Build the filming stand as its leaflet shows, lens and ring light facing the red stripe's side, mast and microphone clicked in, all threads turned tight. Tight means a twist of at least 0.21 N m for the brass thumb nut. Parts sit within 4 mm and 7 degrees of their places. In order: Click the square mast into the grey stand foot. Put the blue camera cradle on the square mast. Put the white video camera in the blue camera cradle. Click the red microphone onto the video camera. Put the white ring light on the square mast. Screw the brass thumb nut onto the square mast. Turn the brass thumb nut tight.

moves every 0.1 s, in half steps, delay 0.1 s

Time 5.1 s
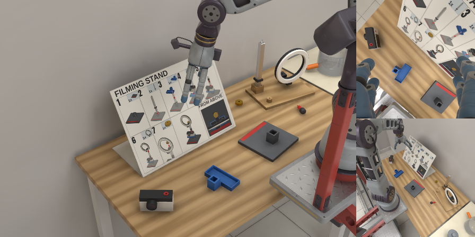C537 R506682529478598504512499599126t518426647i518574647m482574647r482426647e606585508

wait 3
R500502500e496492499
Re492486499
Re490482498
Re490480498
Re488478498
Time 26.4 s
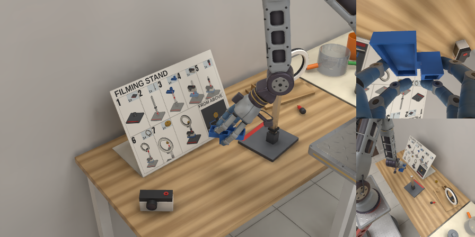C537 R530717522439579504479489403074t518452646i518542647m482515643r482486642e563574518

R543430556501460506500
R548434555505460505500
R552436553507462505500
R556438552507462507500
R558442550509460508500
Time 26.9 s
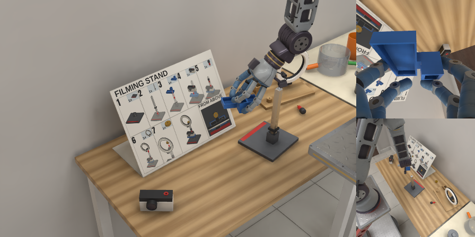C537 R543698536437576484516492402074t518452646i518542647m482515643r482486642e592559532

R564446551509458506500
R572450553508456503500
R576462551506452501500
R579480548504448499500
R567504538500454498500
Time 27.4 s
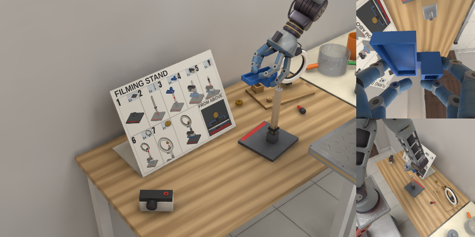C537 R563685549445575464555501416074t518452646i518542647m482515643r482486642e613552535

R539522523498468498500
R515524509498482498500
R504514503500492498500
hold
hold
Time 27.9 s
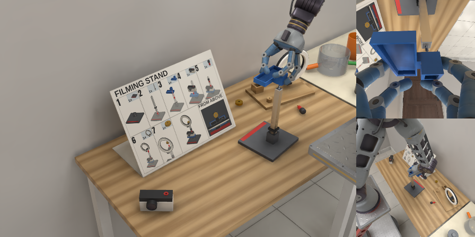C537 R571689553455576453571499430074t518452646i518542647m482515643r482486642e615556543

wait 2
R498504500
R498508500
R500510500
R500510500
R500512500
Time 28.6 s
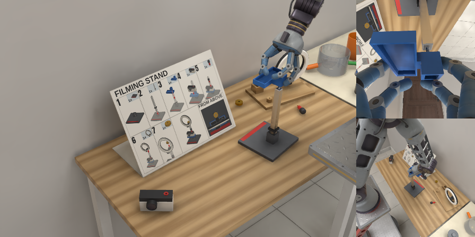C537 R571691553455576453571499430074t518452646i518542647m482515643r482486642e614558544

R500512500
R500512500
R500510502
R500510502
R500512500
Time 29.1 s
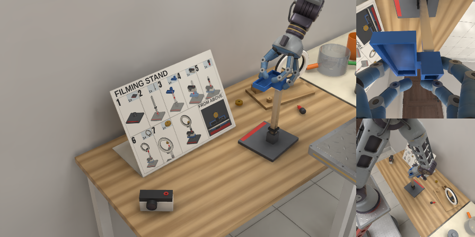C537 R571694553455576453571499430074t518452646i518542647m482515643r482486642e613559546

R500512500
R500510500
R500508500
R500506500
hold
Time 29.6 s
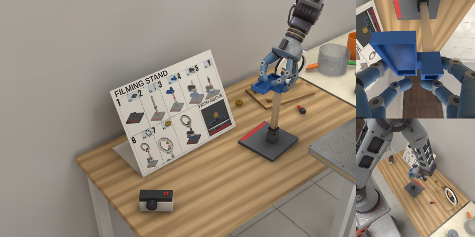C537 R571697554455576453571499430074t518452646i518542647m482515643r482486642e612561548

hold
R500512500
R500526500
R500540500
R500548500
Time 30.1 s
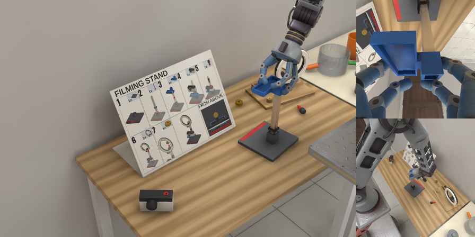C537 R571701554455576453571499430074t518452646i518542647m482515643r482486642e611565552

R500558500
R500564500
R500568500m500498499r500499500
R500568500
R500566502
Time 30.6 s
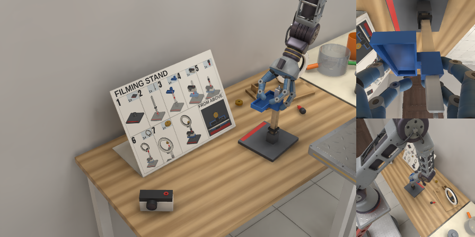C537 R571716553455576453571499430074t518452646i518542647m482517643r482486642e607576561

R500562502
R500552502
R500542500
R500532500
R500522502
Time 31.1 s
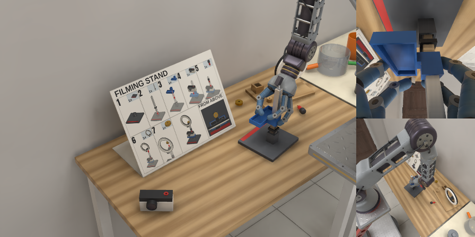C537 R571731553455576453571499430074t518452646i518542647m482517643r482485642e604590569

R500512500
R500508500
hold
hold
hold
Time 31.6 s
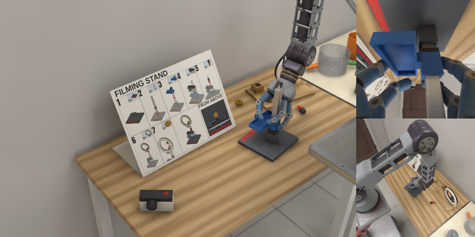C537 R571735553455576454571500430075t518452646i518542647m482517643r482485642e603593571

R500500502t500514499i500480497
Rt500505500i500493500m500499500
Rt500499500i500500501m500501500
Ri500501500r500499500
Rt500499500m500501500r500498500
Rt500499500m500501500
Rt500497500i500502500m500503500r500496500
Rt500494500i500506500m500511501r500489502
Rt500492500i500511500m500523502r500480504
Rt500491500i500511500m500527503r500473504
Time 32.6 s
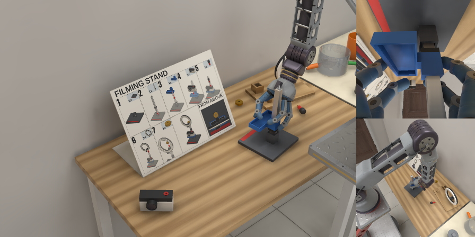C537 R571735554455576454571500430083t518447646i518546647m482522643r482481642e603593571

Rt500492500i500509500m500525502r500473503
Rt500496500i500504500m500517501r500479501
Rt500499500i500500499
Rt500502500i500498500
Rt500503500i500498500
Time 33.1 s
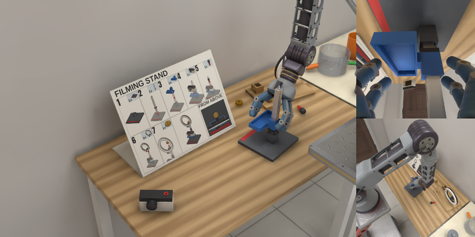C537 R571735554455576454571500430104t518438647i518557647m482553647r482447647e603593571

Rt500503500
R502496502t500503500
R507490505t500503500
R510482510t500503500
R516474515t500503500
R517472517
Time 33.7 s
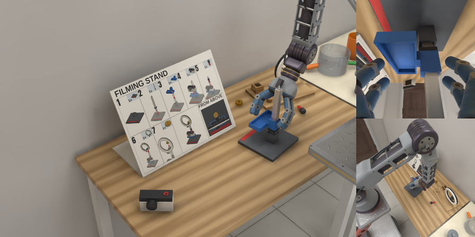C537 R572732555455576454571500430097t518443647i518556647m482555647r482446647e605591571

R515474517
R512480512
R505490507
hold
R500500500
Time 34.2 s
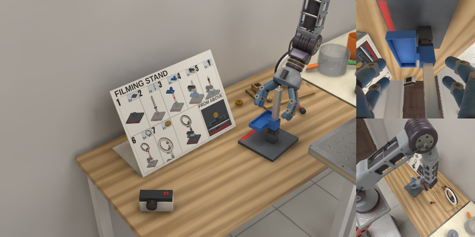C537 R575727558455576454571500430095t518445647i518556647m482555647r482446647e609586569

hold
R501492496498504500500t500502500i500498500m500498500r500502500
R505476485492512497500t500506500i500494500m500494500r500506500
R502452474485522493500t500509500i500491500m500491500r500509500
R490428462478534488500t500508500i500496500m500495500r500505500
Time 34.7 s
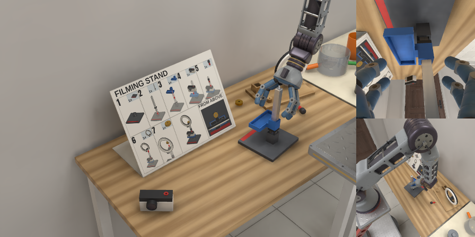C537 R576724557454575453568497427091t518447647i518554647m482553647r482447647e610584568

R473418457470544485500t500501500i500495500m500495500r500505500
R450424459467550482500t500499500i500496500m500497500
R431438464463552480500t500499500
R421454462461550477500t500503500
R421470462461550477500t500501500i500497500m500497500r500503500
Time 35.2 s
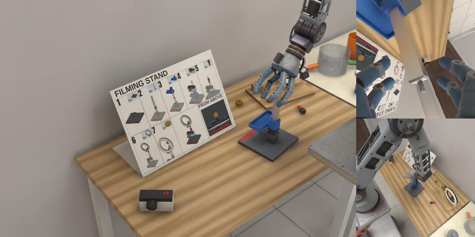C537 R565705546446571455531466411078t518452647i518546647m482545647r482455647e608568554

R426484457461550479500t500507500i500488499m500488499r500512499
R435496454459550481500t500501500i500499500m500499500r500501500
R441508452459550481500t500501500i500502500m500503500r500498500
R448514447459550481500
R453520443457548480500
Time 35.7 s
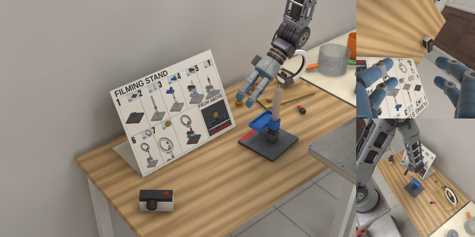C537 R546701535439566456480433428069t518456647i518541647m482541647r482459647e595567546

R455524444457548480500m500501500
R457526442457548480500r500499500
R457528440457546480500
R459532440456546482500
R462534439456548482500
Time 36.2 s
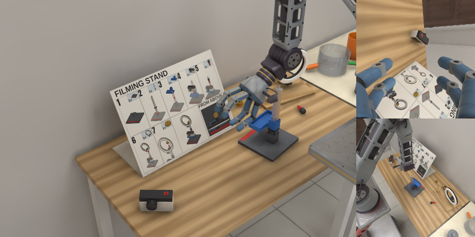C537 R532708517431560460441421484072t518456647i518544647m482544647r482456647e575577539

R462538439456548484500
R462540439458548485500
R462540439458550485500
R460540438456550486500
R459544442457550489500
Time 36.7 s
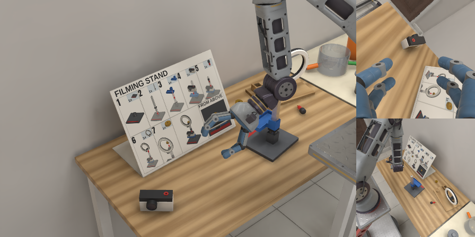C537 R522718502424557468435435538072t518456647i518544647m482544647r482456647e558588528

R459546444457550489500
R457548444457552489500
R454550448459552491500
R451550451461554493500
R448552459462554496500
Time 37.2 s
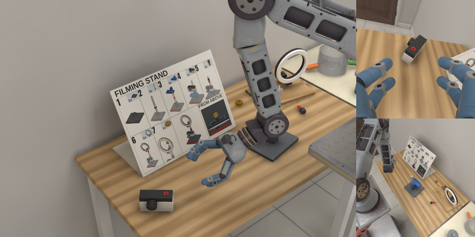C537 R510731487419556483460468586072t518456647i518544647m482544647r482456647e540603502

R445552464464552498500
R446546473468546499500
R454536484478532498500
R467526492488518498500
R484512497
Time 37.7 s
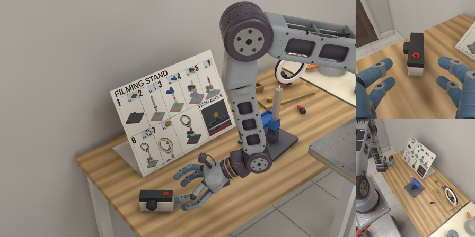C537 R495744480417555502501499600072t518456647i518544647m482544647r482456647e535616477

R496502499
hold
hold
R484510501t500503500i500497500m500497500r500503500
R469520503502500500500t500506500i500494500m500494500r500506500
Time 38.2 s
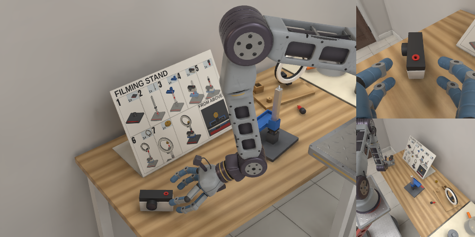C537 R494745479417556503503500600072t518456647i518544647m482544647r482456647e535616477

R469522503t500509500i500490500m500490500r500510500
R476516500t500511500i500489500m500489500r500511500
R486510500t500511500i500488500m500488500r500512500
Rt500512500i500488500m500488500r500512500
Rt500511500i500488500m500488500r500512500
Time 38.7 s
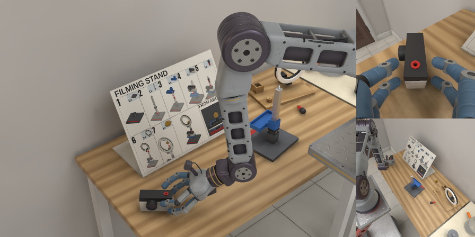C537 R487750480417555503503499600048t518468647i518532647m482533647r482467647e534620477

Rt500504499i500495499m500495499r500505499
Rt500514495i500480493m500480493r500520493
Rt500525489i500465483m500465483r500536483
R500498502t500532484i500456474m500456474r500545474
R502482502500502500500i500457475m500457475
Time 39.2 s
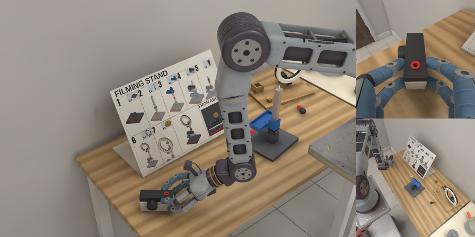C537 R487750480417556503503499600028t518478646i518522646m482523646r482477646e534620477

R504464503500508500500r500543475
R510450510500520500500m500457476
R523440522500534500500
R538432539500548500500
R552432553502558500500
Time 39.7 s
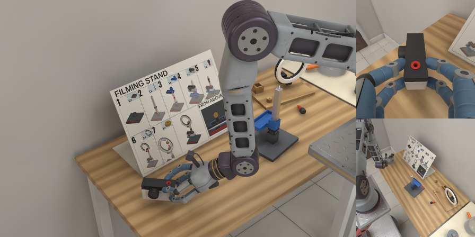C537 R490740483418556515518499598027t518479645i518522646m482523645r482478645e537610473

R560440563502562500500
R568450568502564500500
R571458573502564500500
R573464573502562500500
R572468577502560500500
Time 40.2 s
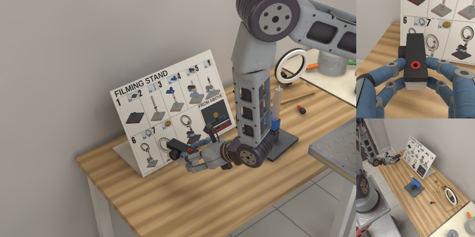C537 R507724501439556556567498574027t518479645i518522646m482523645r482478645e544595465

R574472577502560500500
R574476577502562500500
R574478577502562500500
R576482578502562500500
R576484578502564500500
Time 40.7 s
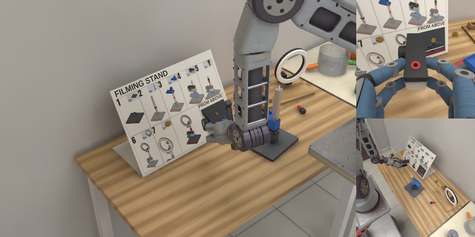C537 R528717523478555581596498527027t518479645i518522646m482523645r482478645e546588473

R576488578502564500500
R574494575502564500500
R571502571500566500500
R566508566500564500500
R557518556500562500500
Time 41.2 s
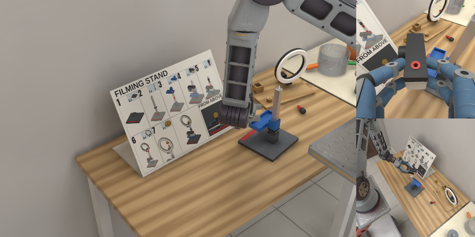C537 R550715543527555579595499468027t518479645i518522646m482523645r482478645e547587492

R547528545500556500500
R530534527500540500500
R516532515500524500500
R505520505
R502506502
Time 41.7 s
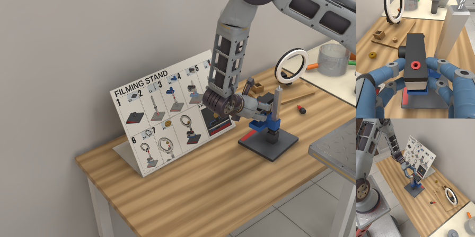C537 R562722553558556560572499431027t518479645i518522646m482523645r482478645e546595509

hold
hold
hold
R500502498500500498500
R502504498
R502508498500500498500
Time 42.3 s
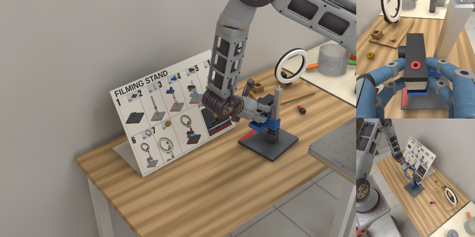C537 R562723553559555559572499430027t518479645i518522646m482523645r482478645e545596510

R502510500
R502512500500500498500
R502510500
R500510500
R498510500
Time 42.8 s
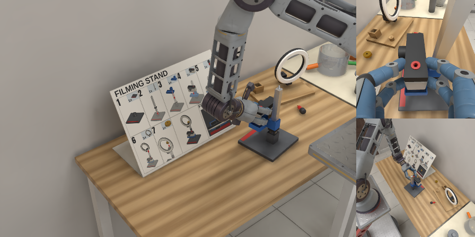C537 R563726553560554559571498430027t518479645i518522646m482523645r482478645e544599510

R498510498
R500510498
R500512500
R500512500
R500508500
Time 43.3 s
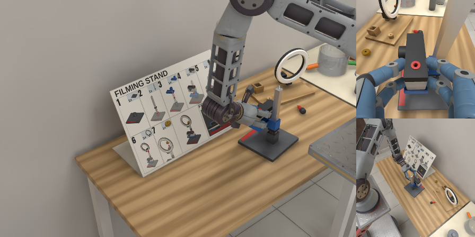C537 R563729553559555559571498430027t518479645i518522646m482523645r482478645e543602510

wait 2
Rt500526488i500462480m500462481r500538481
Rt500511496i500483494m500483494r500517494
Rt500499500i500500501m500500501r500500501
R498500498i500501500m500501500r500499500
hold
R500500500t500500499i500500499m500500499r500500499
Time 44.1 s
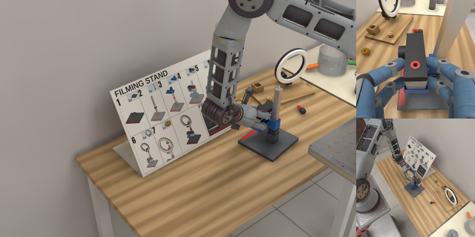C537 R562730553560554559571498430031t518476646i518524646m482525646r482476646e542603510

Rt500499500i500501500m500501500r500499500
Rt500494500i500506500m500505500r500494500
Rt500492500i500508500m500507500r500493500
R495494495t500495500i500505500m500504500r500496500
R484486485t500495501i500505501m500505501r500495501
R476478476t500494501i500507501m500507501r500493501
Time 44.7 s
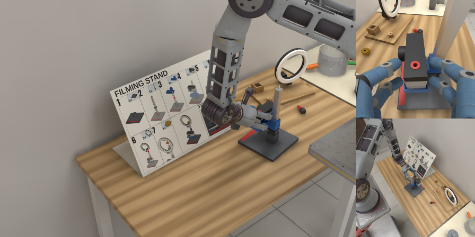C537 R562730553560554559571498430046t518469646i518531646m482531646r482469646e542603510

R474476473498498498500t500493501
R477474480493492493500i500505500m500505500r500495500
R482476489486480487500
R486472498479468480500
R489466506472458471500
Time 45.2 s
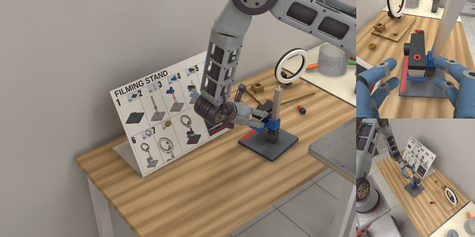C537 R555723547557555561578487439060t518462647i518538647m482538647r482462647e544595503

R491464519469452466500
R495468532469450466500
R503472543469450466500
R507476552469450466500
R514480559471448467500
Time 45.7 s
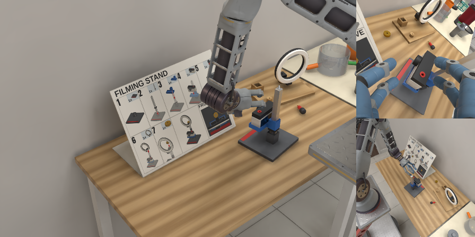C537 R554715554546557568586453481060t518462647i518538647m482538647r482462647e549587505

R524484563471448467500
R530486564471448467500
R536490565471448467500
R542494566473448465500
R548496565475448465500
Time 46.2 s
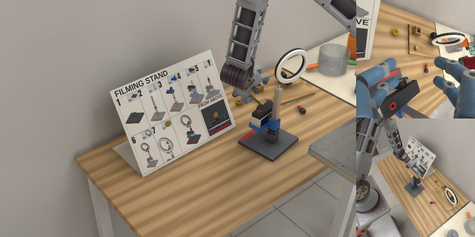C537 R560711571532565569562431536060t518462647i518538647m482538647r482462647e560578518

R550502561475448465500
R555506556478448464500
R559512548480446462500
R562516541482446462500
R566524531484446463500
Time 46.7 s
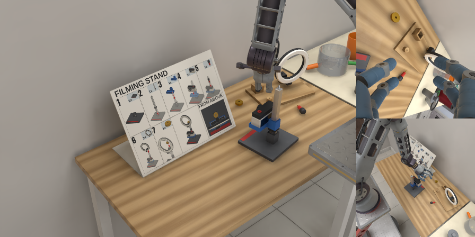C537 R574712587521571567509430571060t518462647i518538647m482538647r482462647e573574534

R567528524486446463500
R566532517488446462500
R565536509490444462500
R564542503492444462500
R561544498494444463500
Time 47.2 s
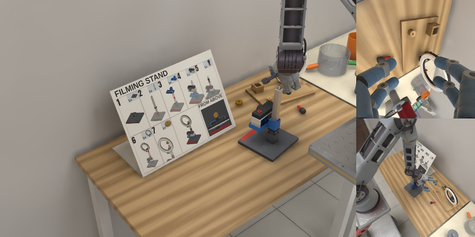C537 R594721593512574567442451565060t518462647i518538647m482538647r482462647e586581554

R558546496496444465500
R554548491498444465500
R550550490500442465500
R546550492500440465500
R539550495501442468500
